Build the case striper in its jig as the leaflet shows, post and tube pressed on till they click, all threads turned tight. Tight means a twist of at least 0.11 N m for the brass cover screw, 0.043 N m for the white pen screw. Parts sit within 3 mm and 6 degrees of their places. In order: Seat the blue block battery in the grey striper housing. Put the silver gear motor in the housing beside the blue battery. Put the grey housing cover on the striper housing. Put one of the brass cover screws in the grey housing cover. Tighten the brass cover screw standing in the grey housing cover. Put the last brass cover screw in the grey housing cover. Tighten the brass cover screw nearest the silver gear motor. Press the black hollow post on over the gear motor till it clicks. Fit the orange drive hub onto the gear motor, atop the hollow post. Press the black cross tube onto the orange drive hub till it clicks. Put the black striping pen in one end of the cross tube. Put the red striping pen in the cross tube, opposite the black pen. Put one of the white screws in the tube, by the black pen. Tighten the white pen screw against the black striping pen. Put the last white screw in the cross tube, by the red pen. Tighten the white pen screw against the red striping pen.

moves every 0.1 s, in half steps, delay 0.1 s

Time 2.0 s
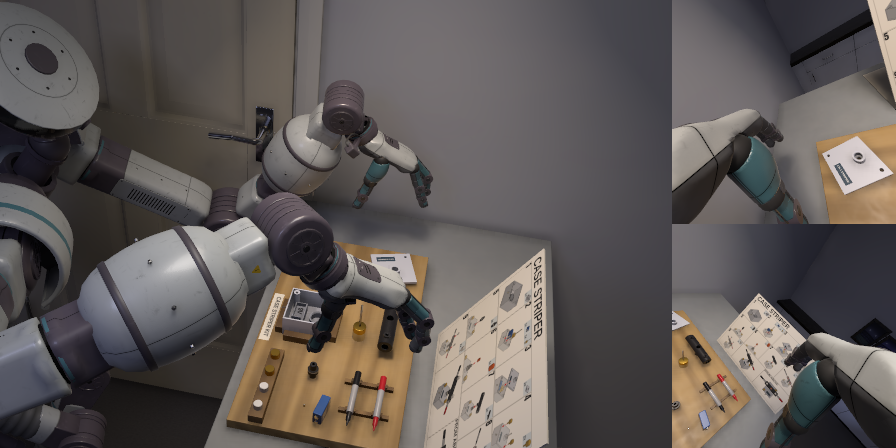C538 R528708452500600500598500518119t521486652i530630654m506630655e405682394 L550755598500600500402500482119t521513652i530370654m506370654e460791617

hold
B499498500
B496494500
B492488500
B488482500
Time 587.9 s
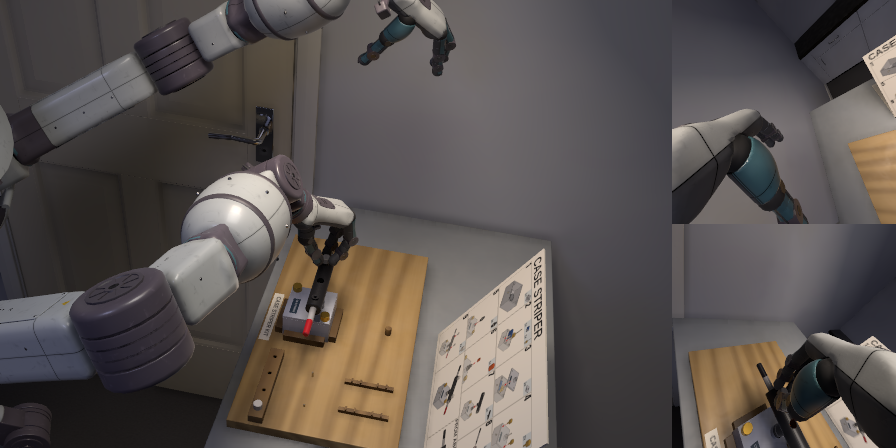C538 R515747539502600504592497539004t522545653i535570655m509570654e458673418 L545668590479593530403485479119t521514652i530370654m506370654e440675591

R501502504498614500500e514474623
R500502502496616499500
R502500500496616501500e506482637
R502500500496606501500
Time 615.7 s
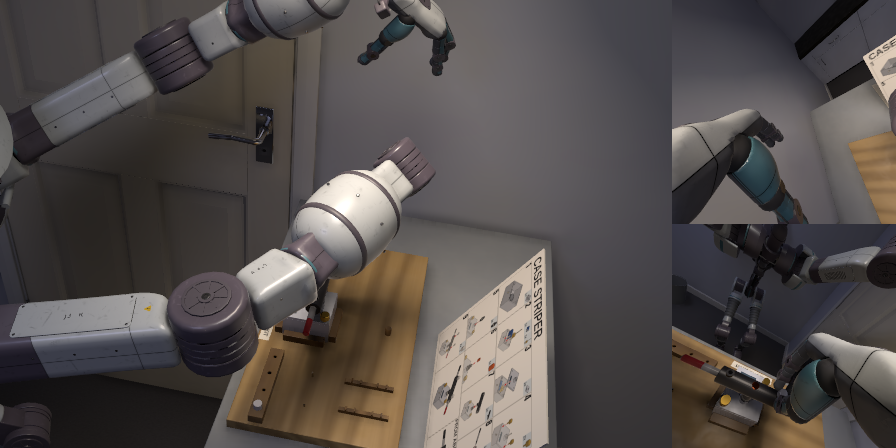C538 R516748540497600502407497537007t521541653i534568655m509570655e474707450 L545668590479593530403485479119t521514652i530370654m506370654e440675591

R499498494504616501500e475482349
R497500495504610501500i499496498e464466363
R496498497504604499500t501508498
R496500499504594499500e460442416
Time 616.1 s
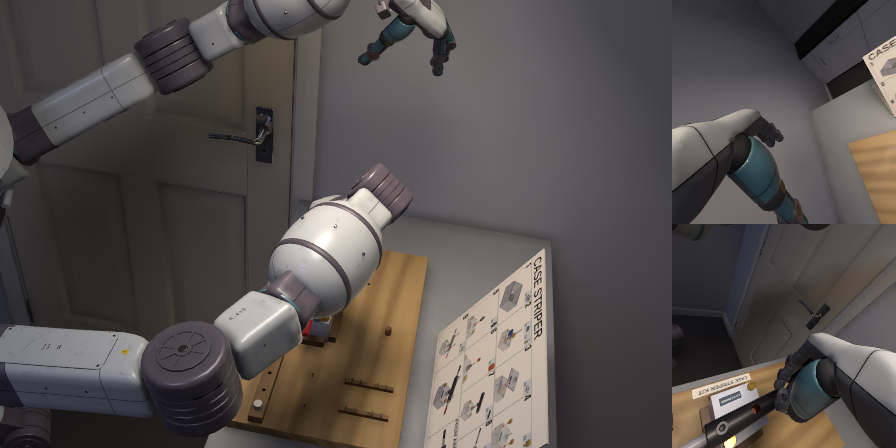C538 R516748539498600503461497592005t521544653i534569654m509569655e470703423 L545668590479593530403485479119t521514652i530370654m506370654e440674591

R498500500504584499500
R496500499504578501500e460416462
R496500499504572501500
R498498498502566498500e459400501
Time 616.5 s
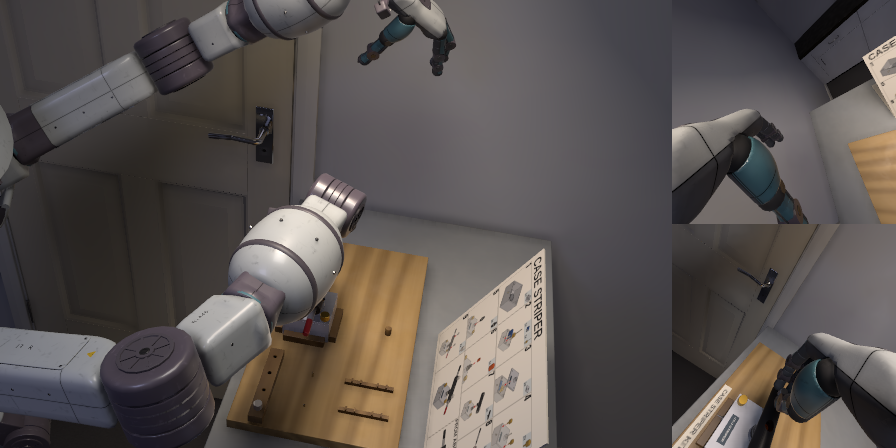C538 R516748539500600504522496597005t521544653i534569654m509570655e462689411 L545668590479593530403485479119t521514652i530370654m506370654e440675591

R498500500500564498500
R498498500500564498500e465414524
R498500500500564498500e481450525
R498500500500564500500e500488520
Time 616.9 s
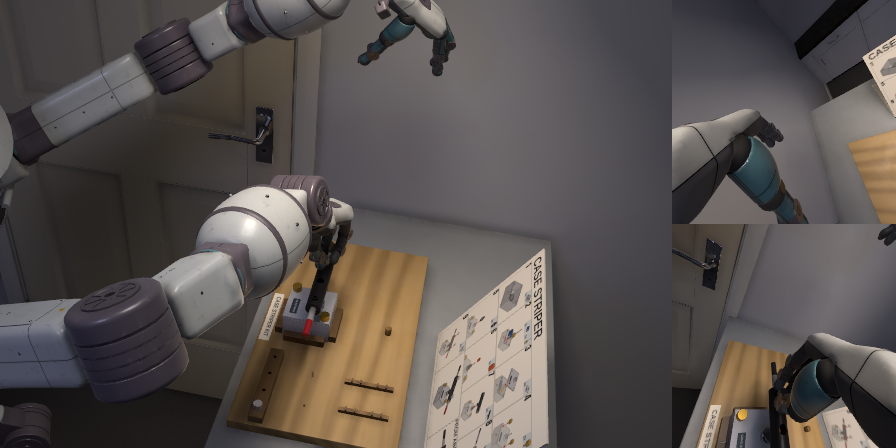C538 R515748539501600504563496577005t521544653i534569654m509570655e455670413 L545668590479593530403485479119t521514652i530370654m506370654e440674591

R498500500500566500500e514510523
R500500502500574500500e528530534
R499500504498592500500e534530557
R499502504498606500500
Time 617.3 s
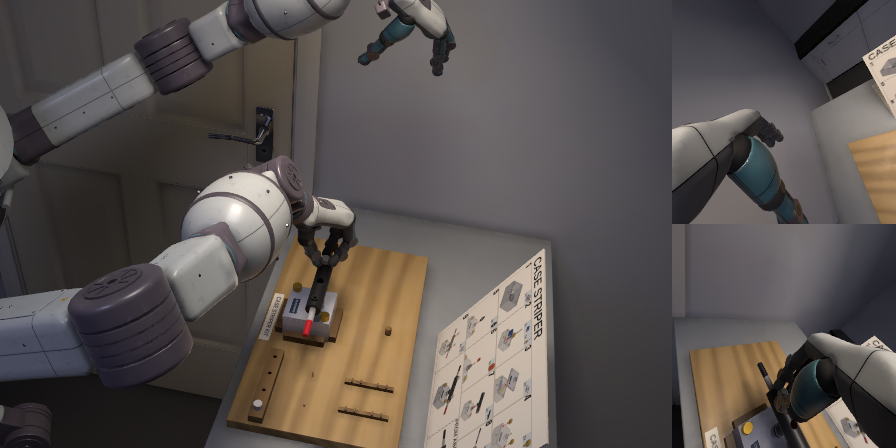C538 R515748539502600504592497540005t521544653i534569654m509570655e457671418 L545668590479593530403485479119t521514652i530370654m506370654e440675591

R499502504498614500500e514474623
R499500504496616499500
R500498502496616499500e505480639
R502498502496608499500
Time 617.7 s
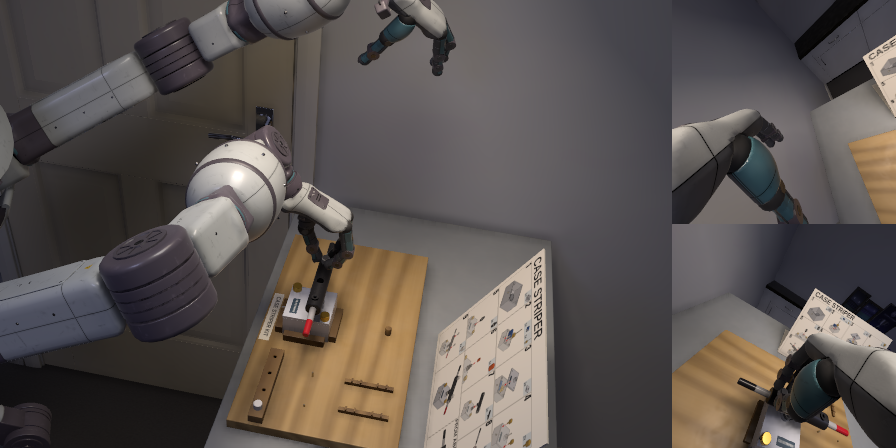C538 R515748540502600502594499465005t522544653i534569654m509569654e461670438 L545668590479593530403485479119t521514652i530370654m506370654e440674591

R502496500496588499500
R500498502496560501500e502508569
R498496500498530502500
R498496500498510500500
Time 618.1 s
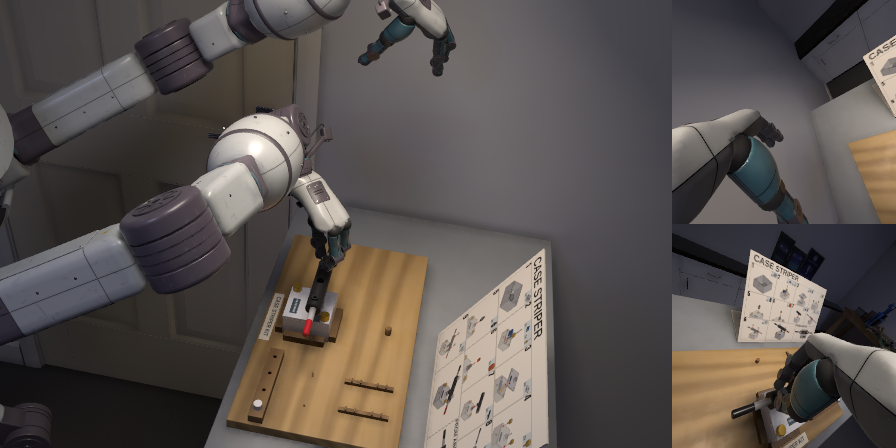C538 R515748540502600500556499417005t522543653i534569654m509569654e462671458 L545668590479593530403485479119t521514652i530370654m506370654e440675591

Rt500507498i499497499m500495498
Rt500506498
R500498500500498500500t500503499i500498500m500497499
R500498500500492500500t500501500i500499500m500499500
